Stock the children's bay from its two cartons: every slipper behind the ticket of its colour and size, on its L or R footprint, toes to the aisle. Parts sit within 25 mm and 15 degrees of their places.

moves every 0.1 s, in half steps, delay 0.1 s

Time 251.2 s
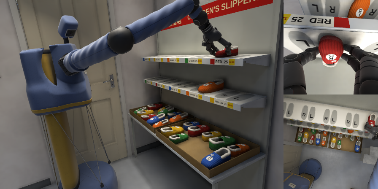C514 R622514530561574529458499591065t500456677i515544678m485543678e475486467

Rt500505500i500496500m500496500
Rt500499500i500501500m500501500
Rt500498500i500502500m500502500
Rt500497500i500504500m500503500
Rm500503500
hold
Ri500504500
R493500503
R481498496i500504500
R465496488
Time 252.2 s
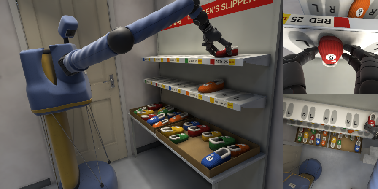C514 R622515530561574529458499591071t500453677i515546677m485547678e474487466

R440492474i500503501
R420488464
R407488463t500499499i500499500
R406496467498498503500t500499500i500497500
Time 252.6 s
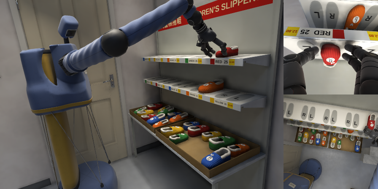C514 R608514524561574528458500591073t500453677i515550678m485547678e463491455

R424524484496498509500e462514467
R443552505495498514500i500498500e483512483
R456578521493498517500e499512497
R462592527492498519500e510510507
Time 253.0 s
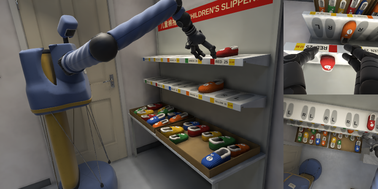C514 R593522522556578527457500590072t500452677i515547678m485547678e458494450

R464592528491498520500
R462592530491498520500
R462592530492498519500e518506512
R464594528489498519500e519496515
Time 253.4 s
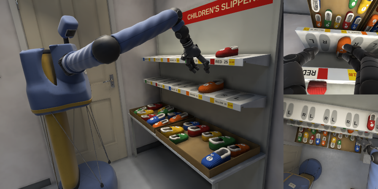C514 R586543528544587522456500590072t500452677i515547678m485547678e461496452

R465592529489498519500e522488520
R464594531491498520500e524488521
R464592528492500519500e525482524
R464592528490500518500e530490528
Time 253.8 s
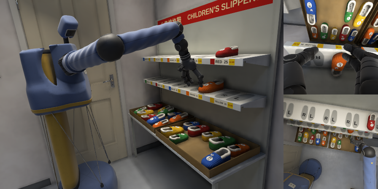C514 R578565533531594516455500589072t500452677i515547678m485547678e466492457

R464592528490498518500e534502531
R464596531491498520500e540492540
R466594528492498519500e543494544
R466590528490498518500
